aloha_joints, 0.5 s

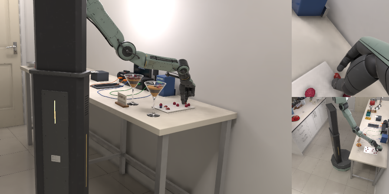R joints 65 33 50 31 -59 -58, 452 -552 29, 1 -1 -100, 95 -31 1, 11, tips 19 35 148, 21 76 150, 8 53 90, -13 48 80. Torso joints 825. Base. Camera -1435 -651 478, 96 18 -23, 19 -98 5
[1.137, 0.571, 0.870, 0.549, -1.023, -1.009, 0.09, 0.019, 0.035, 0.148, 0.021, 0.076, 0.150, 0.008, 0.053, 0.090, -0.013, 0.048, 0.080, 0.825, 0.000, 0.000, 0.000]

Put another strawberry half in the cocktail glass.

[1.112, 0.601, 0.881, 0.428, -1.083, -0.868, 0.09, 0.019, 0.035, 0.148, 0.021, 0.077, 0.150, 0.008, 0.053, 0.090, -0.013, 0.048, 0.080, 0.825, 0.000, 0.000, 0.000]
